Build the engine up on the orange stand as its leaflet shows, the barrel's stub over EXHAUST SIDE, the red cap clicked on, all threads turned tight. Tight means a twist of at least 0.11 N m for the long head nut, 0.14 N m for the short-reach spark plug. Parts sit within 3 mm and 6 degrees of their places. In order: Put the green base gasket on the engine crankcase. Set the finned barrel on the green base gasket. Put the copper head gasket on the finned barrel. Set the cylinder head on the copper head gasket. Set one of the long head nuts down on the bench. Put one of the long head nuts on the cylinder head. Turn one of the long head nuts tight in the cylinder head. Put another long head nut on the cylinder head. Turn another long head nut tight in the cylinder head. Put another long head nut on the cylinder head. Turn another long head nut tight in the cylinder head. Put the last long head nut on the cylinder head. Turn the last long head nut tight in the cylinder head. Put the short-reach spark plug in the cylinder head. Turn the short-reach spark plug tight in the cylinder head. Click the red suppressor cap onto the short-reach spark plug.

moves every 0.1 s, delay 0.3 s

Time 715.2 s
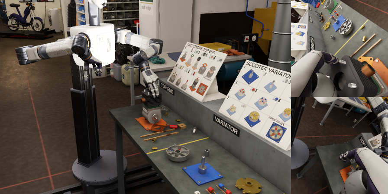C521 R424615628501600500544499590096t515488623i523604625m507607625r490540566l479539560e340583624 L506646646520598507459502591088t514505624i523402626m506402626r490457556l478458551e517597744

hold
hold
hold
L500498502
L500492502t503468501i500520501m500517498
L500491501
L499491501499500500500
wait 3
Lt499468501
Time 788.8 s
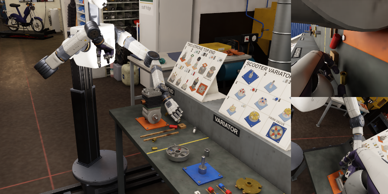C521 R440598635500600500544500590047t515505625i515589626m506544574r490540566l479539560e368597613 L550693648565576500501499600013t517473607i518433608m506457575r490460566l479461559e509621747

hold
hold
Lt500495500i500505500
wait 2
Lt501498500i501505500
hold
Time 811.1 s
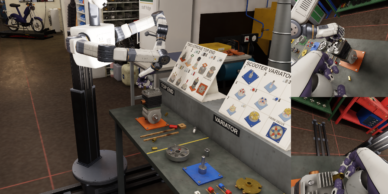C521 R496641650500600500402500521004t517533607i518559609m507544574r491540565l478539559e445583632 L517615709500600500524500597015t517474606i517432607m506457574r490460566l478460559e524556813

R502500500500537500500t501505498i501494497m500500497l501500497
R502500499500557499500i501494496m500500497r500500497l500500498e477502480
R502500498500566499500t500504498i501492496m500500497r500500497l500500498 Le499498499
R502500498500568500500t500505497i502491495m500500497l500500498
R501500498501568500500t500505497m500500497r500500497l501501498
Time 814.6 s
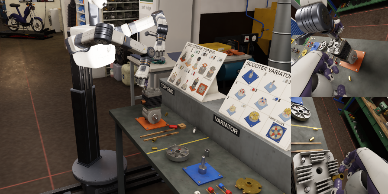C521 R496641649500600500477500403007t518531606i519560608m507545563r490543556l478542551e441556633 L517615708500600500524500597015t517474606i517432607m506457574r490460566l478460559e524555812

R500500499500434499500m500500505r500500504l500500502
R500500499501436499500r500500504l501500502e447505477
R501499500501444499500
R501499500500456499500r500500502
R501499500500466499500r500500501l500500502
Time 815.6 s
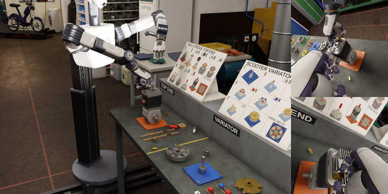C521 R496642649499600500600501503011t518528606i517566608m507543574r490540566l479539559e406555616 L517615709500600500524500597015t517474606i517432607m506457574r490460566l478460559e524555812

R500501499500471500500e492547487
R500501500501471500500e496544491
R500500501500464500500e507544496
R501500501500455500500e518546500
R501500501500446500500
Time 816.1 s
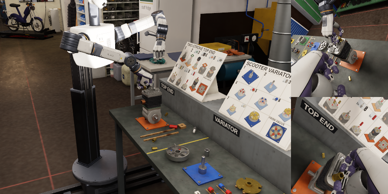C521 R497641649500600500589500547011t518528606i517566608m507543574r490540566l479539560e403567612 L517615708500600500524500597015t517474606i517432607m506457574r490460566l478460559e524555812

R501500501500439500500
R501500501500434500500e556511520
R501500502500433500500e558502525
R501500502500433500500t500505500i501495500e557494529
R500500502499432500500 Le500499500
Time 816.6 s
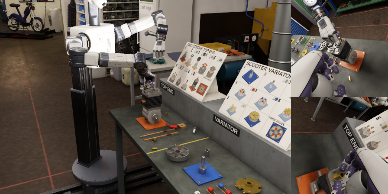C521 R497641649500600500531500595012t518528606i517566608m507543574r490540566l479539560e413585613 L517615708500600500524500597015t517474606i517432607m506457574r490460566l478460559e524555812

R500499501498433500500i501495500
R500499501498432500500i500495500e539483530 Le501498500
R499500500498440501500i500495500e529479525
R500499500498462501500t500497500i501495500
R500499499t500501499i500498499
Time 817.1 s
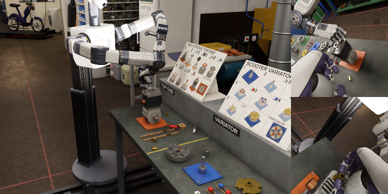C521 R497641650501600501428500570005t518532606i518561608m507543574r490540566l479539560e438583626 L517615708500600500524500597015t517474606i517432607m506457574r490460566l478460559e524555812

Rt500504497i501495496m500500498r500500498l500500498
Rt501509496i502492494m500500497r500500497l501500497
Ri502492495m500500497
R501500499499518500500t501508497i502490495m500500497r500500497l501501497
R501500498499542500500m500500497r500500497e485504487
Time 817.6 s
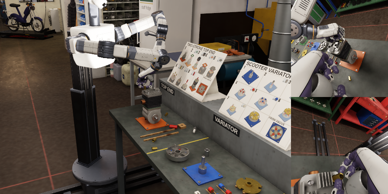C521 R496641650500600501402500521003t518533606i518558608m507543573r490540565l479539559e446578633 L517615709500600500524500597015t517474606i517432607m506457574r490460566l478460559e524556812

R501500498500561499500m500500497l500500498
R501500497500566499500m500500497r500500497l500500498e465502472
R501501497500567500500
R501500496500568500500t501508496m500500497r500501497l500501498e448497469
R500501496500569499500e442494470
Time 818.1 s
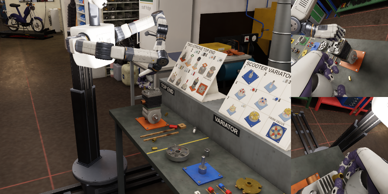C521 R497641650500600500421500561002t518534606i520558608m507543568r490540561l479540555e441580628 L517615709500600500524500597015t517474606i517432607m506457574r490460566l478460559e524556812

R499500496500568499500e441488475
R499500496501564499500m500501498r499501499l500501498e446488481
R498500497501558499500e456482488
R498500497500552499500
R498500498500544499500m500501499r500501499e478471499
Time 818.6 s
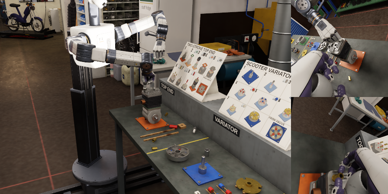C521 R497641650499600499521501598002t518534606i520558608m507543565r490541558l479541553e417578615 L517615709500600500524500597015t517474606i517432607m506457574r490460566l478460559e524556813

R498500498500536499500e490467504
R498500499500531500500
R498500499500530500500e499473506
R497500499500530500500e497489502
R497501500500531500500e496507497
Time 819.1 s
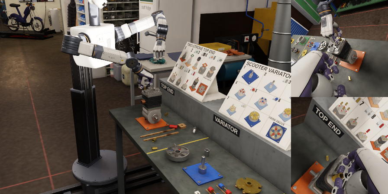C521 R497641649500600500585500552002t518534606i520558608m507545563r490542556l478542551e404566613 L517615709500600500524500597015t517474606i517432607m506457574r490460566l478460559e524556812

R498501500500532500500e497521494
R498500500500533500500e500527494
R498500500499538500500e508531496
R498500500499549500500
R498500500500559500500
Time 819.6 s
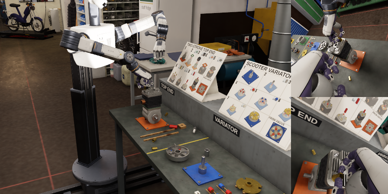C521 R497641649500600500600500504002t518534606i520558608m507545563r490542556l478542551e403563613 L517615708500600500524500597015t517474606i517432607m506457574r490460566l478460559e524555812

R498500501500565500500
R498500501499567500500e558501522
R499500501499568500500e560501528
R499500502499567501500e555496531
R500500502500567501500e550480536
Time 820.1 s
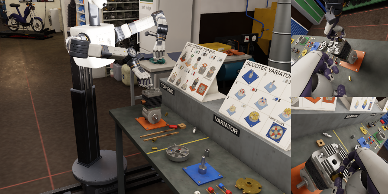C521 R496641649500600501570501429002t519534606i520558608m507545563r490542556l478542551e415573615 L517615709500600500524500597015t517474606i517432607m506457574r490460566l478460559e524556812

R500500502500567501500e545472539
R500500501500568501500e537470538
R501499501500549501500t500505498i500494497e524479528
R501499500500503500500t500501500i500499500
R500500499500459500500t500498500i500502500e487481495
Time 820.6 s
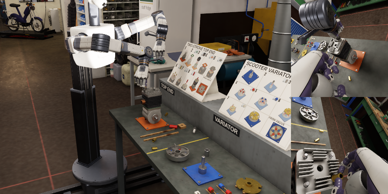C521 R496642650500600500467500406003t518534606i520557608m507545563r490542556l478542551e440567630 L517615708500600500524500597015t517474606i517432607m506457574r490460566l478460559e524556812

R499500498500437500500t500496500i500503499
R499499498500433500500t500493501i500508499m500499502r500499501l500499501e468482480
R500499499500433500500t499493501i499507499m500499505r500497503
R500500499500431500500t499497500i499504500m500499506r500499506l500498505
R500501499501432500500t499501499m500500506r500499505e444507465
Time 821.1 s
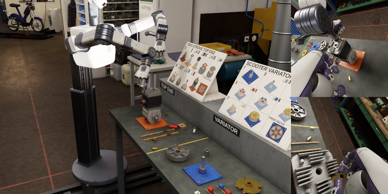C521 R496642649500600500471500404006t519532606i519560608m507545563r490542556l478542551e441558634 L517615708500600500524500597015t517474606i517432607m506457574r490460566l478460559e524556812

R500500499501433499500m500500506
R500499499500436499500i499500500m499500505r500500502l501499503e445509475
R500499500500441499500r500500502
R501499500500452499500r500500502l501499502e470497492
R502500500501464499500m500500501r500500502l500500502
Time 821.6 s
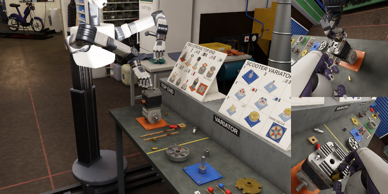C521 R496642649499600500573501432012t517528606i518566608m507544570r490540562l478539556e419557620 L517615708500600500524500597015t517474606i517432607m506457574r490460566l478460559e524556813

R502500500501470499500r500500502
R501500499501472499500
R501499499500473499500e495502498
R501499499500473499500e492520492
R500500500500472500500e491536488
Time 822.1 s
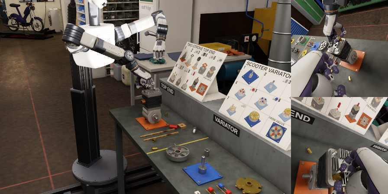C521 R496642649499600500600501501012t517528606i517566608m506544574r490540565l478538559e406556616 L517615709500600500524500597015t517474606i517432607m506457574r490460566l478460559e524556812

R500500499500471500500e492544488
R500500500500471500500e497544491
R501500501500466500500e503546494
R501500501500457500500e516549499
R501501501500448500500
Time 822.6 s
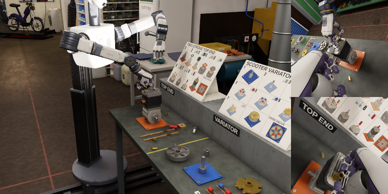C521 R497641649500600500589500545012t517528606i517566608m506544574r490540566l478539559e403566613 L517615708500600500524500597015t517474606i517432607m506457574r490460566l478460559e524556812

R501501501500440500500
R502499501500436500500e555510519
R501500502500433500500
R501500502500432500500t500504501i500495500e560495529
R500501502499432501500
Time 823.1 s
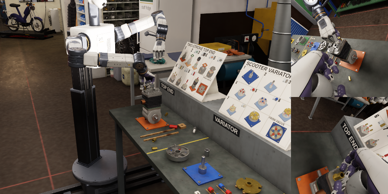C521 R497642649500600500536500593012t517528606i517566608m506544574r490540566l478539559e412585613 L517615708500600500524500597015t517474606i517432607m506457574r490460566l478460559e524556812

R500498501498432500500t500504500i500495500e550489532
R500498501498432500500i500495500e540481530 Le500498500
R499499500498436500500t500502500i501495500e532469527
R499499500498458501500t500497500i501495500
R500498499498481501500t500500499i500498498
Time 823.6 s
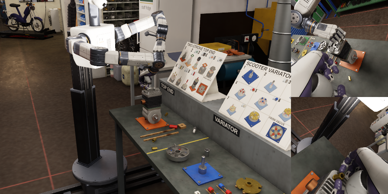C521 R497642650501600501432499573006t517532607i518562608m506544574r490540566l478539559e437585626 L517615708500600500524500597015t517474606i517432607m506457574r490460566l478460559e524556812

Rt501504497i501496496m500500498r500500498l501501498
Rt501508496i501493495m500500497r500500497
Rt501507497m500500497l501501497
R501500499499514500500t501508497i502491496m500500497r500500497
R501500498499537499500i502490496m500500497r500500497l500500498e489501489
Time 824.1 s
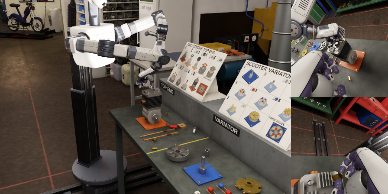C521 R496641650499600501402499521004t517532606i518558607m506544574r490540565l479539559e446577633 L517615709500600500524500597015t517474606i517432607m506457574r490460566l478460559e524555812

R501501498500557499500i502490495m500500497l500500498
R501501497500566499500m500500497r500500497l500500498e464502472
R501501496500569500500m500500497l500501498
R501501496500569500500e448498468
R500501496501569500500m500500497r500501498l500501498e442497469
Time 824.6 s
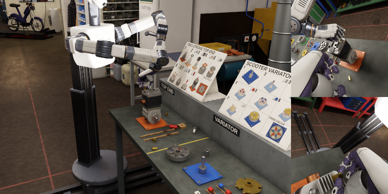C521 R497641650500600500418500557002t518534606i519558608m506544569r490540561l479540555e442578629 L517615709500600500524500597015t517474606i517432607m506457574r490460566l478460559e524556812

R499501496500568499500e442489474
R499501496500565499500e445486480
R498501497500560499500m500501498r500501498l500501499e454482487
R498500497501554499500
R498500498501544499500
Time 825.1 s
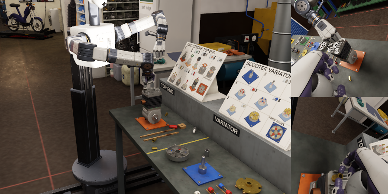C521 R497641650499600499516501599002t518534606i519558608m506544564r490541558l478541552e419577616 L517615709500600500524500597015t517474606i517432607m506457574r490460566l478460559e524555812

R498500498501535499500r499502499e486471502
R498501499500530499500
R498501499500528500500
R497501499500528500500e504470510
R497501500500528500500e502486505
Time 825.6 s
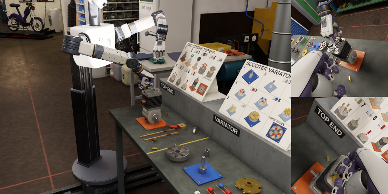C521 R497641649500600500584500555002t518534606i519558608m506545562r490542556l478542551e404566613 L517615709500600500524500597015t517474606i517432607m506457574r490460566l478460559e524556812

R497501500500528500500e498505498
R497501500500528500500e497522493
R498501500500529500500e499527492
R498501500500534500500e504532493
R498501501500546500500
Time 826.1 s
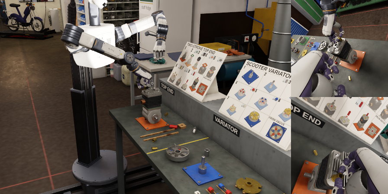C521 R497641649500600500599500512002t518534606i519558608m506545562r490543556l478542551e405557615 L517615709500600500524500597015t517474606i517432607m506457574r490460566l478460559e524555812

R498500501500558500500
R498500501500565500500
R498500501500567500500e556503522
R499500502499568500500e559501528
R499500502499568501500e555503530
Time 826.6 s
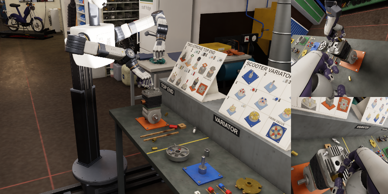C521 R496641649500600500585500447002t518534606i519558608m506545562r490543556l478542551e411568614 L517615708500600500524500597015t517474606i517432607m506457574r490460566l478460559e524555812

R500500502500568501500e548499531
R500501502500567501500e542484535
R500500501500568501500e538475538
R501500501499553501500t500505498i501493497e526481529
R501500500500508500500t500501499i500498499
